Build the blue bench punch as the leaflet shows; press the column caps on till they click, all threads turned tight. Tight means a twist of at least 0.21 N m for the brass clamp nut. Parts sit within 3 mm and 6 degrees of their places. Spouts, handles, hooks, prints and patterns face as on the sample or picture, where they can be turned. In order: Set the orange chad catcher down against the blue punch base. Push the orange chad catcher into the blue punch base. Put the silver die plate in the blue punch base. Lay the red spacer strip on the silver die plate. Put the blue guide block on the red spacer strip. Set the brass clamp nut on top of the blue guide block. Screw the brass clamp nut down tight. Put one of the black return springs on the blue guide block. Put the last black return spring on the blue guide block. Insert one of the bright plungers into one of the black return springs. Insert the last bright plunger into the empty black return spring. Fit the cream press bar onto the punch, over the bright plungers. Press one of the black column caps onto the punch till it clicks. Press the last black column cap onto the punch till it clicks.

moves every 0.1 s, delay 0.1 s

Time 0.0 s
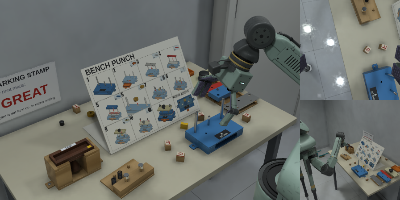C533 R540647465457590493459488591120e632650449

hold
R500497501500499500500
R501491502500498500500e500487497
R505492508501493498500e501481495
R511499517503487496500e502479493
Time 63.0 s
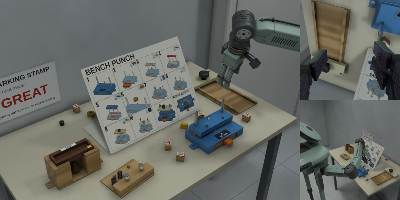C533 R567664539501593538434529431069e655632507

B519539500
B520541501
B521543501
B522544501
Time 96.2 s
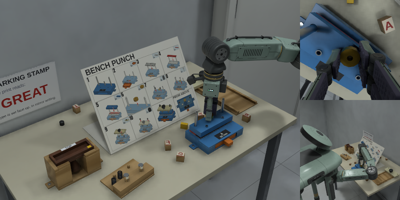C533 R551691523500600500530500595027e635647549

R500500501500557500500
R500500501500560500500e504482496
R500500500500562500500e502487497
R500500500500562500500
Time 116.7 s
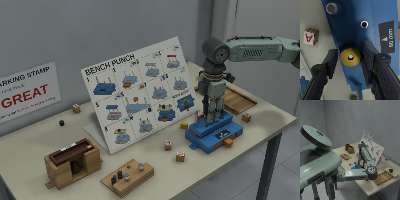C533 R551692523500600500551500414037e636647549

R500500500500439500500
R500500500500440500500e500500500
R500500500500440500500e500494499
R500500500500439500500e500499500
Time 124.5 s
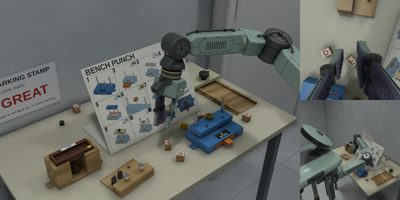C533 R507678492486596477418502558020e601634538

R455517469492487506500e462524483
R456519469492488505500e461523479
R458519470493488505500
R462517473494489504500
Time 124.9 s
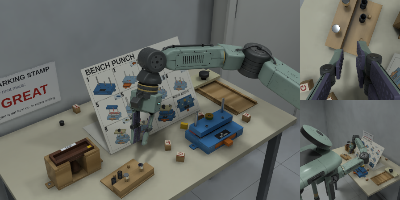C533 R489685479485592464409502542020e584644530

R469514478495491504500
R480513486496495503500
R490512493498498502500
R496508498499499501500
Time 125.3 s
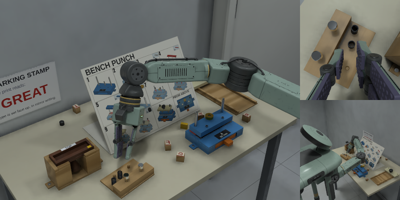C533 R478691471486589456405501531020e573651521

hold
hold
hold
R500502498500504500500
R499505495500507500500
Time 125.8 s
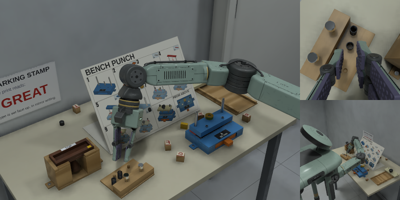C533 R477692470486588455405500530020e572653521

R499508492500510500500
R498510491500510500500e506500505
R499511493500508500500e505498504
R500510496500504500500e502500502
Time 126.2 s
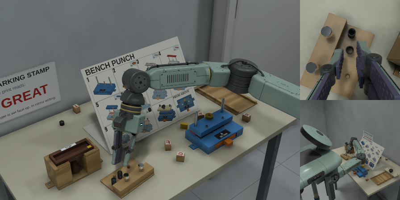C533 R477695468480588457409500542020e573653522

R500510499
R499509500
R500510500
R500510500
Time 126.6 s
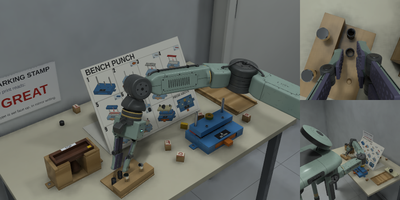C533 R476699467479588458411500545020e574654523

R500509500
R500508500
R500505500
hold
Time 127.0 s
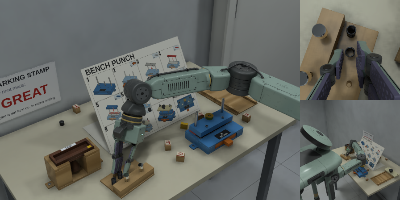C533 R476703467479588458411500545020e574656523

hold
R500500500500501500487
hold
hold
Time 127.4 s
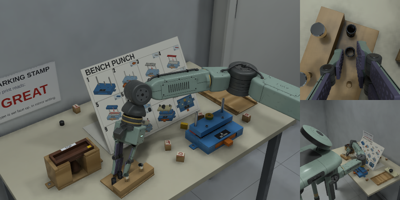C533 R476704467479588458411500546018e574657523

hold
hold
hold
hold
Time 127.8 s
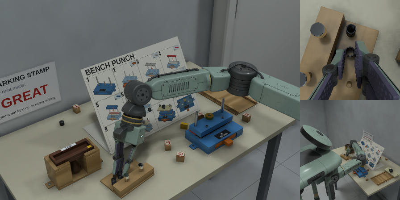C533 R476704467479588458411500546014e574657523

hold
hold
hold
R500492500
R501483500500499500500
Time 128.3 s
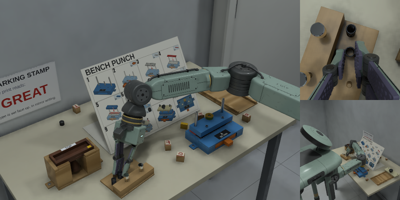C533 R476704467479588458411500546014e574657523

R503473501500495500500
R507469503500489500500
R514473507500478500500e497490496
R521483511500467500500e495495494
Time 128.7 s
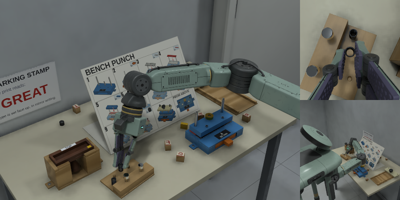C533 R478694467481588457408500539014e574653523

R525489513500460500500e491499491
R526492513500458500500e489499488
R527492513501457499500
R526493514501458499500
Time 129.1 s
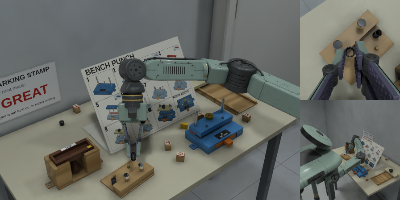C533 R487688472504588453401499489014e571652520

R526492514501458499500e490485485
R526492514500458499500e494473486
R526492515501458500500e498464488
R526493516501458500500e500468490
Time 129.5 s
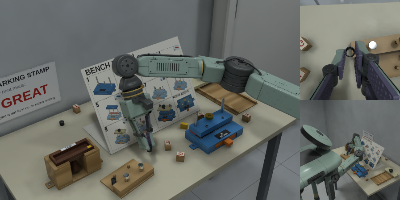C533 R498685478530588464423499436014e568646515

R526494516501458500500e503471493
R526495515500457499500e505476496
R525495515500458499500e508478500
R525496516500458500500e512479505
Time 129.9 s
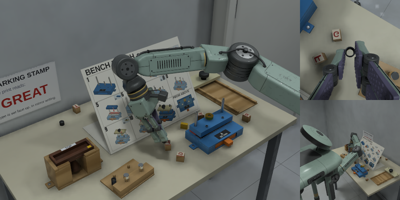C533 R508683484544589487472500404014e569634512

R525497516500458500500e515483509
R525498516500458499500e518486512
R524499515500459499500e520488515
R524499515500459500500e524488518
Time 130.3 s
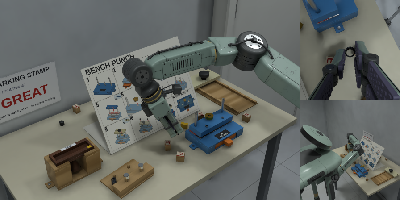C533 R519682490544588514531500405014e575627515

R524500515500459500500e527489520
R524501515500458500500e531491521
R523502515500460499500e533493522
R523503515500459499500e537495523
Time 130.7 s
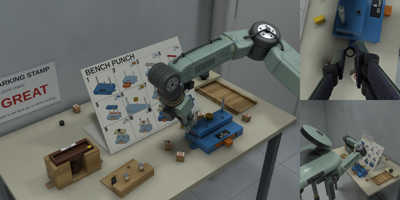C533 R529682497528588537579501439014e587622524

R524503514500458499500e543497525
R524503513499459499500e547501525
R523503514499460499500e552506526
R523503514500460500500e557511526
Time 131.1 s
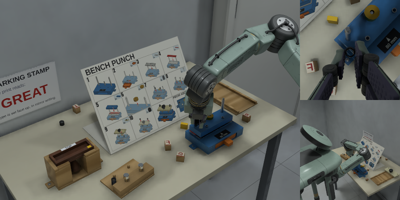C533 R538683502503588547600500493014e604621533

R522503512500462500500e557516523
R519503510500468499500e551518518
R513507507500478499500e537516513
R506510504500489500500
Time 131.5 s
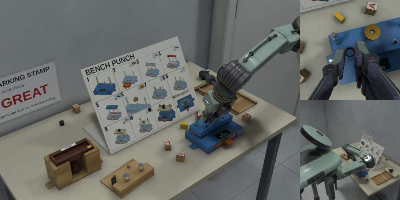C533 R547684507479588542590500544014e626627543

R502508501500496500500
hold
hold
hold
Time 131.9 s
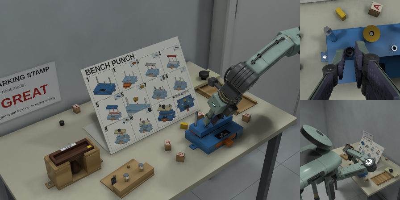C533 R549687508475588540585500553014e631630544

R499503500
R499506500
R500508500
R500506500
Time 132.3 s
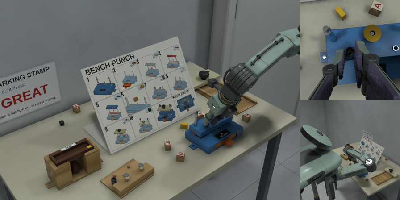C533 R549688508475588540585500553014e631630545

hold
R500501500
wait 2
R500501500
R500502500500500500510
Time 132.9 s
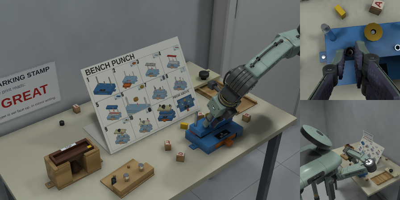C533 R549690508475588540585500553014e631631545

R500501500500500500508
hold
hold
hold
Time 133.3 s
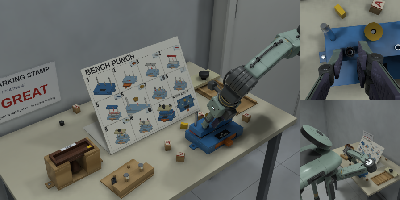C533 R549690508475588540585500553022e631631545

hold
R500493500
R499485500
R494475496500498500500
R486471491500497499500
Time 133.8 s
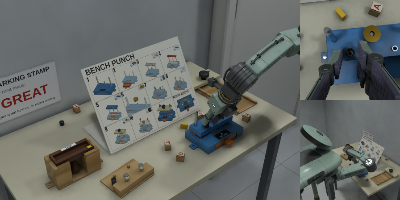C533 R549686508475588540585500553022e631630545

R473476482499494499500e473486491
R462487475499492499500e461489489
R455494470499490499500e453495487
R453496469499489499500e452498485
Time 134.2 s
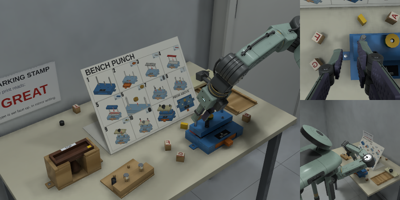C533 R537678500473589536580499561022e621626541

R452497468498489499500e453500483
R452499468498489500500e455505483
R453502468499489500500e452520484
R452505468499488499500e452523482
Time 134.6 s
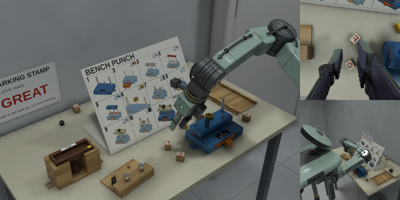C533 R517677488470590530570499572022e601625534

R452509468499488499500
R452510468499489500500
R454512469499489500500
R453514469499489499500e465511471
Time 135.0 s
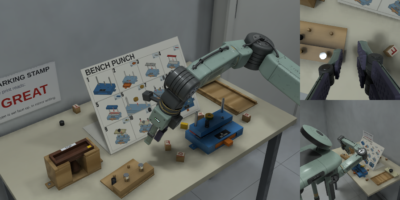C533 R498680474467591524557499582022e583633526

R454516470499489499500e468511470
R455516470499489500500e470512469
R460515473499490500500
R466514478499492500500
